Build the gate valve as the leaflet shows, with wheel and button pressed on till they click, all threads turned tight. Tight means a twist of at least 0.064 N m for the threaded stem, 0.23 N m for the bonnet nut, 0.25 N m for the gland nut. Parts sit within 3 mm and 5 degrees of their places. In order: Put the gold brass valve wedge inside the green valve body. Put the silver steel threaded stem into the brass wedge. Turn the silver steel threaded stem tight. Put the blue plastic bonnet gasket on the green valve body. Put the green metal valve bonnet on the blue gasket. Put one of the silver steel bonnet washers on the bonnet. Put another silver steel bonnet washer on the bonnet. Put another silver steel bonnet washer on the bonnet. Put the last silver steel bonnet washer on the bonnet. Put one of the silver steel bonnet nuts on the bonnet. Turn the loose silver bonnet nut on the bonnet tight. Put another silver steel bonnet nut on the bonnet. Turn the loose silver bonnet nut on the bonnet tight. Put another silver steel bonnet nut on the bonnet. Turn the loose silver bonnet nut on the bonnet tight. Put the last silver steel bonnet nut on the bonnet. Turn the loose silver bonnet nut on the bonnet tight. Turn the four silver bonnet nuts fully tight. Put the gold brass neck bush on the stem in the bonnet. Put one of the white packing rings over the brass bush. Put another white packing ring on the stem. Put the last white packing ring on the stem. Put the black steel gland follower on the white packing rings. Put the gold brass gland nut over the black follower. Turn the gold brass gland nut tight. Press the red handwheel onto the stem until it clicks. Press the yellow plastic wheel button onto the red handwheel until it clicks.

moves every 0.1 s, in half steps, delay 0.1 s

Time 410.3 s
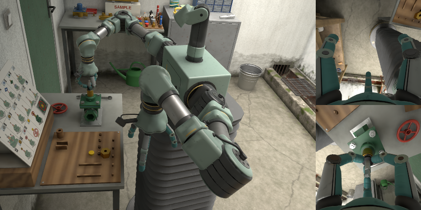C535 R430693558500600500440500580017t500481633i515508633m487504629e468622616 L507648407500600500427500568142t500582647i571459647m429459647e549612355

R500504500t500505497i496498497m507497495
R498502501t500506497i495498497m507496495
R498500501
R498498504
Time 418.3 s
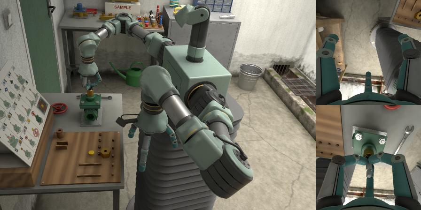C535 R430694558500600500523500597008t500490631i512502630m492511630e468625617 L508648406500600500427500568142t500582647i571459647m429459647e549612355

hold
hold
R503498501500500500500
hold
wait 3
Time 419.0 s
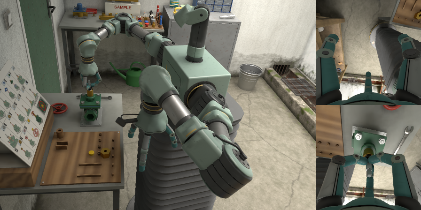C535 R430693558500600500522500598008t500490631i512502631m492511631e468625617 L507648407500600500427500568142t500582647i571459647m429459647e549612355

Rt500509493i485494490m511491490
Rt500500499i499500500m501500500
Rt500498500i501501500m499501500
Rt500497500i502501500m497501500
Rt500496500i504502500m496502500
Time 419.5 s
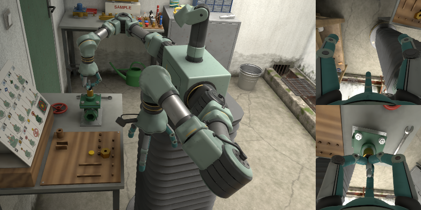C535 R430693558500600500522500598010t500488631i513503631m491512631e468625617 L508648407500600500427500568142t500582647i571459647m429459647e549612355

Rt500490501i507506501m491503501
Rt500484501i511510501m489503501
Rt500485501m491501501
Rt500492501i507508502m492500501
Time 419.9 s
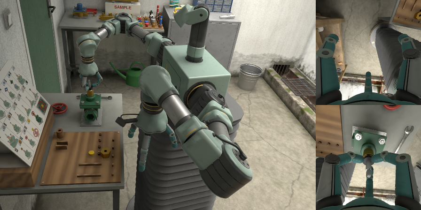C535 R430693558500600500522500597029t500476632i520509631m482514632e468625617 L507648407500600500427500568142t500582647i571459647m429459647e549612355

Rt500499501i502503501m496499501
Rt500502501i500501501m498499501
Ri499499500
Rt500502500
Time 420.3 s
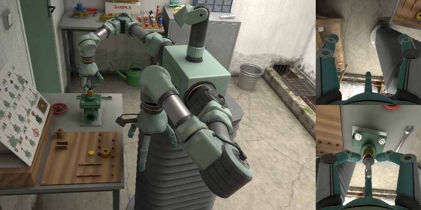C535 R430694558500600500522500597037t500474633i523513632m477513633e468625617 L507648407500600500427500568142t500582647i571459647m429459647e549612355

hold
R503502501
R505510502500502500500
R507514505
R507512505
hold
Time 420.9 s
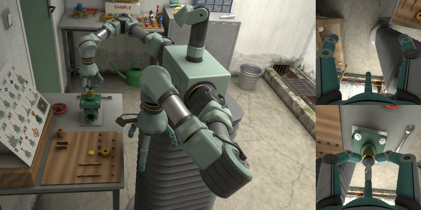C535 R430696559500600500523500597036t500474633i523513632m477513633e468626617 L507648407500600500427500568142t500582647i571459647m429459647e549612355

hold
hold
R502492499
R502488496t500504500i496498500m504498500
R502486496m505498500
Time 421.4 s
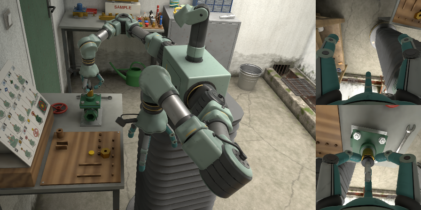C535 R430696559500600500523500597036t500474633i523513632m477513633e468626617 L507648407500600500427500568142t500582647i571459647m429459647e549612355

Rt500504500i496498500m505498500
Rt500503500i496498500m505497500
Rt500503500i496498500m505497500
Rt500501500i499500500m505497500
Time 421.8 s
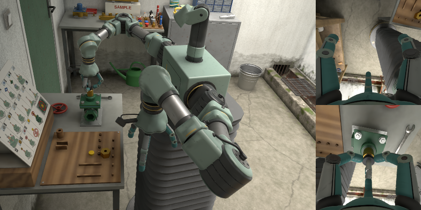C535 R430695558500600500523500597026t500479633i519511633m483510633e468626617 L507648407500600500427500568142t500582647i571459647m429459647e549612355

Rt500502498i495497497m505497497
Rt500510493i486492490m514492489
Rt500514490i480488484m519489483
Rt500512493i483490488m516491488
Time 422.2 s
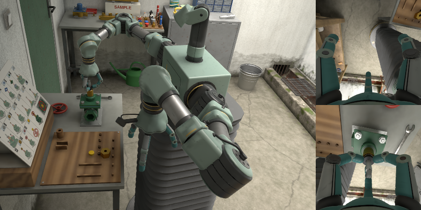C535 R431694558500600500523500597021t500480632i517510632m485508632e468626617 L508648407500600500427500568142t500582647i571459647m429459647e549612355

Rm516491487
Rt500512492i482490487m517490486
Rt500513492
Rt500513491i481489486m518489485
R503500501t500514491i481489485m519489484
R503506501i480488485m519488484
R503510501t500515490i480488484m520488483
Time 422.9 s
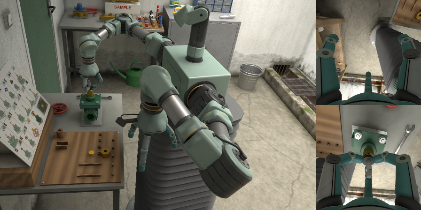C535 R430694558500600500523500597021t500481631i517510631m485509632e468626617 L507648407500600500427500568142t500582647i571459647m429459647e549612355

R503512501i479488483m520488482
R501514502499502498500t500514491i480488485m519488484
R501514502499516498500t500511493i483490488m516490487
R501514502501532497500t500508496i486492492m513491491
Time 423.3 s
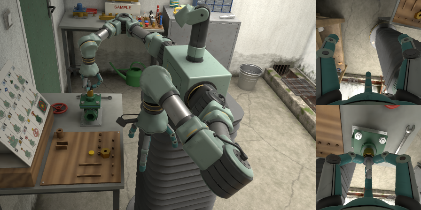C535 R430695558499600500526501597021t500481631i517510631m485509631e468626617 L508648406500600500427500568142t500582647i571459647m429459647e549612355

R501514502501544497500t500506497i489494494m510494493
R503514501501546497500t500504498i493496497m507496496
R503514501500548500500t500501500i496498499m503498499
R504514502500548500500
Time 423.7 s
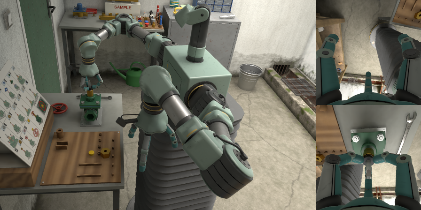C535 R430695558500600500550500586022t500480630i518510630m486509631e468627617 L508648406500600500427500568142t500582647i571459647m429459647e549612355

R502514503500548500500
R502514503499548498500
R502516503501548497500
R504516502501548497500
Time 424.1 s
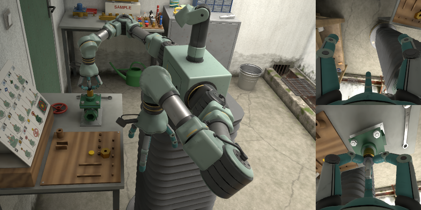C535 R430695558499600499573501568022t500480631i518509630m485509630e468628617 L508648406500600500427500568142t500582647i571459647m429459647e549612355

R504514502502546499500
R502514503500544500500
R502514503500532500500
R502516503
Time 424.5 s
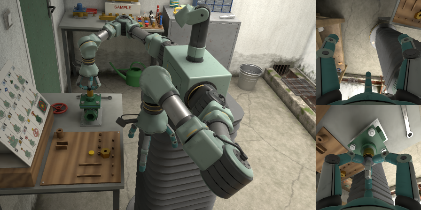C535 R430695558499600500588501547023t500479631i518508630m486510630e468629617 L508648406500600500427500568142t500582647i571459647m429459647e549612355

hold
hold
hold
Rm505497498
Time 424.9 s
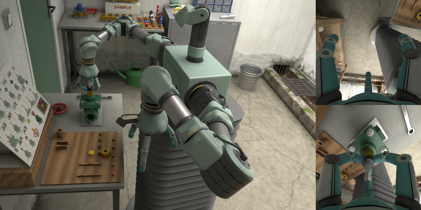C535 R430697558500600500589500545021t500480631i516509631m486508631e468630617 L507648406500600500427500568142t500582647i571459647m429459647e549612355

Rt500503499
R503496501t500502500
Rt500501500i499500500m501500500
R503498501t500499500i501500500m499501500
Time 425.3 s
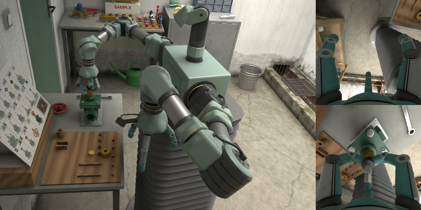C535 R430697558500600500589500545019t500480632i515509631m487508631e468629617 L508648406500600500427500568142t500582647i571459647m429459647e549612355

Rt500497500i502501500m498501500
Rt500496500i503502500m496502500
Rt500495500i504503500m496502500
Rt500497500i506504501m492504501
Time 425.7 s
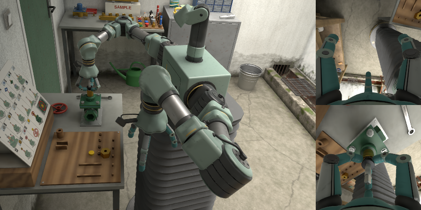C535 R430697558500600500589500545025t500477632i517510631m484509631e468629617 L507648407500600500427500568142t500582647i571459647m429459647e549612355

Rt500498501i506504502m492504502
Ri503502502
Ri501501501m498501501
R503494501
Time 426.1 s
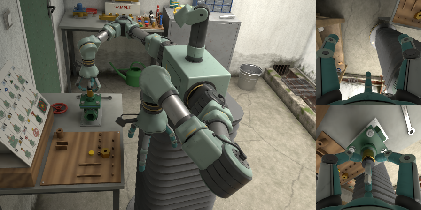C535 R430697558500600500589500545037t500474632i523513633m477513632e468629617 L507648407500600500427500568142t500582647i571459647m429459647e549612355

R503486501
R504474500
R504466500
R504464500
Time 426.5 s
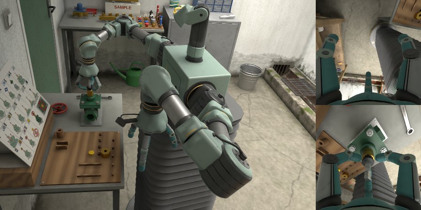C535 R431694558500600500589500545036t500474633i523513633m477513633e468628618 L507648407500600500427500568142t500582647i571459647m429459647e549612355

R503474501
hold
hold
hold
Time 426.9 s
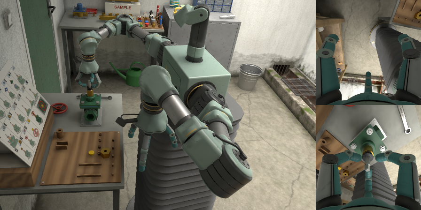C535 R431691558500600500589500545036t500474633i523513633m477513633e469628618 L507648407500600500427500568142t500582647i571459647m429459647e549612355

R501502502t500505500i496498500m504498500
R500504500t500510500i492495500m508496500
R500504500t500502499i498499499m502499499
Rt500502498i496497497m504498497
Rt500502500i496497500m504497500
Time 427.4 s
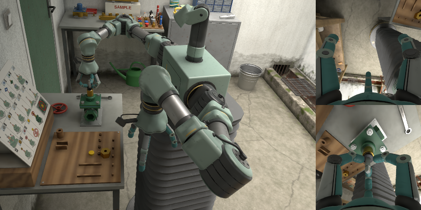C535 R430692558500600500589500545025t500480632i518511632m482511632e469628618 L507648407500600500427500568142t500582647i571459647m429459647e549612355

Rt500502501i497498501m503498501
R503498501t500503501i497499501
Rt500504500i497499500m503498500
Rt500501499i497499498m503499498
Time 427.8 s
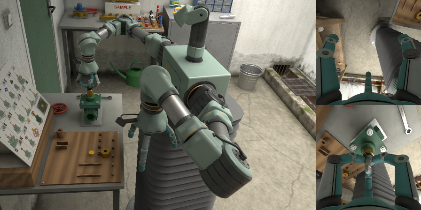C535 R430692559500600500589500545018t500483633i514508632m485509633e469628618 L507648407500600500427500568142t500582647i571459647m429459647e549612355

Rt500502500i499499500m502499500
Rt500501499i498499499m502499499
Rt500503499i496497498m504498498
Rt500501500i500499500m501500500
Rt500502499i498498499m503498499
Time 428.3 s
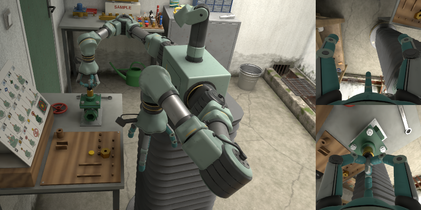C535 R430692559500600500589500545011t500485632i511506631m489507631e469628618 L507648407500600500427500568142t500582647i571459647m429459647e549612355

R503502501t500500501i502501502m498501502
R503508501
hold
Rt500500501
hold
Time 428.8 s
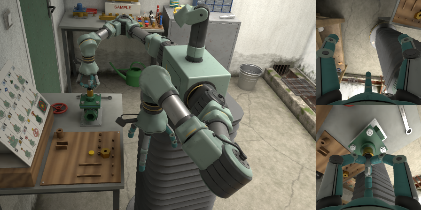C535 R430693559500600500589500545013t500485632i512507632m488507632e469628618 L507648407500600500427500568142t500582647i571459647m429459647e549612355

hold
R502502499
R502508499
R503514501
R503516501t500499501
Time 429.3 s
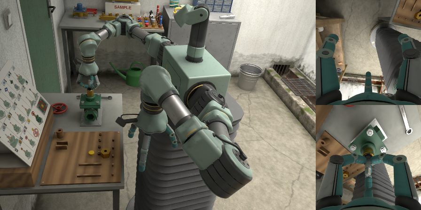C535 R430693558499600500589501545013t500486632i512507632m487508632e468628618 L508648407500600500427500568142t500582647i571459647m429459647e549612355

R504518502
R504520502t500498502
R502520503501508497500t500498503m499500502
R502522503501522497500i502501503
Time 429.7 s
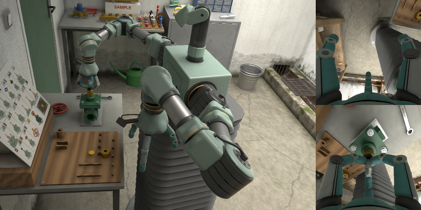C535 R430694558499600500589501545011t500486631i512507631m488507631e468629618 L508648406500600500427500568142t500582647i571459647m429459647e549612355

R502522503501536497500t500499501i500500501m500499501
R505522504499544498500t500501500i497499499m502498499
R505522504499546498500t500503499i494498498m505496498
R503522505499546498500
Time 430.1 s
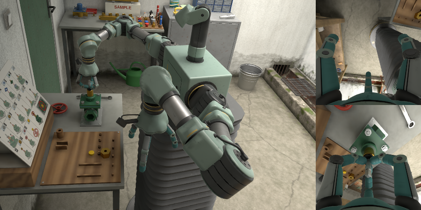C535 R430694558499600500596501528010t500487630i512506630m490507630e468629617 L508648406500600500427500568142t500582647i571459647m429459647e549612355

R505522504501546497500m503497499
R505522504501546497500
R505524504501546497500
R503524505501546497500
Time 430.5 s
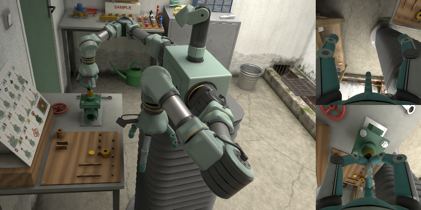C535 R430694558499600500600501501008t500488629i512504629m492507629e468630618 L508648406500600500427500568142t500582647i571459647m429459647e549612355

R503524505501538497500
R503524505499524498500
hold
hold
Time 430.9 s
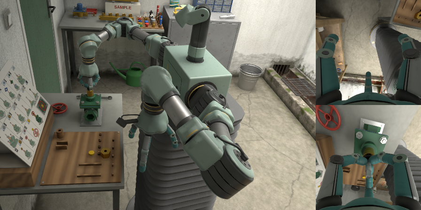C535 R430695558499600500597501478008t500488629i513503629m492508628e468631618 L508648406500600500427500568142t500582647i571459647m429459647e549612355

hold
hold
R503526505501506497500
R503528505501516497500
R503530505501526497500
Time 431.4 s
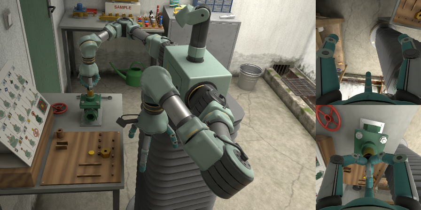C535 R430695558498600499597501477009t500488629i513503628m492508628e468631618 L508648406500600500427500568142t500582647i571459647m429459647e549612355

R506532506501530497500
R507532505498532497500
R507528508498532497500
R507530508498532497500
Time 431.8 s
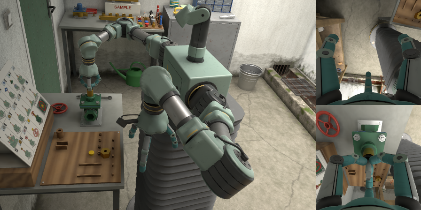C535 R430695558498600500592501461009t500488629i513503628m492508628e468632618 L508648406500600500427500568142t500582647i571459647m429459647e549612355

R505532509501532497500
R503532510501534497500
R501532506501534497500
R503534505500534496500
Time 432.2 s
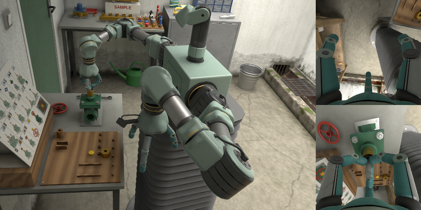C535 R430695558498600499582501442009t500488628i513502628m492509628e469633618 L508648406500600500427500568142t500582647i571459647m429459647e549612355

R505534504498532497500
R507534505498532497500
R508534507501532497500
R507534508501534497500
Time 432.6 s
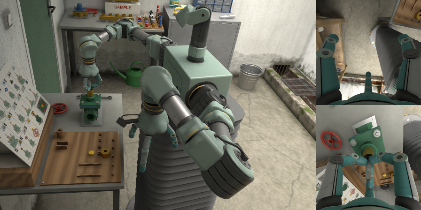C535 R430695558498600498569500428009t500488628i514501628m493510628e469633618 L508648406500600500427500568142t500582647i571459647m429459647e549612355

R505532509501534497500
R505534509498528497500
R506534506
hold
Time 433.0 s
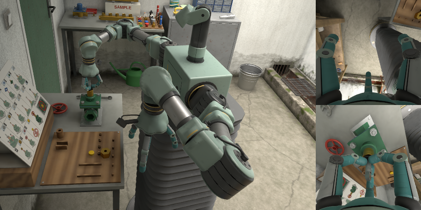C535 R430695558498600498556500417010t500488628i514501627m493511628e469634618 L508648406500600500427500568142t500582647i571459647m429459647e549612355

hold
hold
hold
R503510505t500505500i488501497m505491497
R506516506t500506499i490497496m507493496
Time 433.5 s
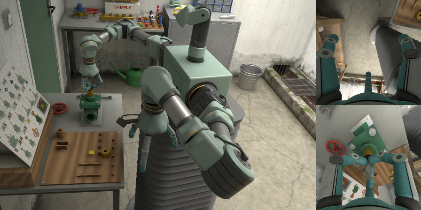C535 R430695558498600498554499416010t500488628i514501627m493511628e469634618 L508648406500600500427500568142t500582647i571459647m429459647e549612355

R506512506t500502499i496500498m502497498
R506506506t500500499i500500499m501500499
R506498506t500498499i501500499m499500499
R505488504t500497500i503501500m498501500
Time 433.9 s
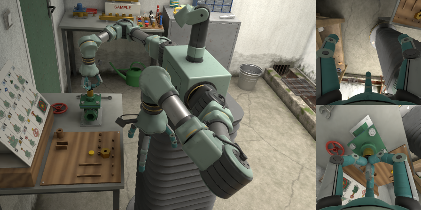C535 R430695558499600498554499416010t500488628i513501628m492511628e469634619 L507648406500600500427500568142t500582647i571459647m429459647e549612355

R506478503t500495500i504502500m497501500
R504472502t500491502i507506502m491503501
R503478501t500491503i506508503m488503503
Rt500492504i505508504m488501504
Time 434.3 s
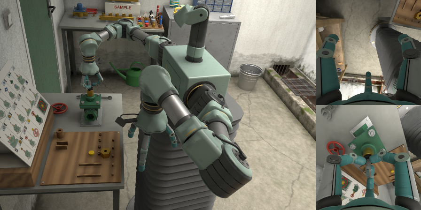C535 R431693559500600498554499416018t500483628i517503628m489513629e470633619 L507648407500600500427500568142t500582647i571459647m429459647e549612355

Rt500495503i503506503m493500503
R502498499i502504502m497499502
hold
R503498501500498500500i501502501
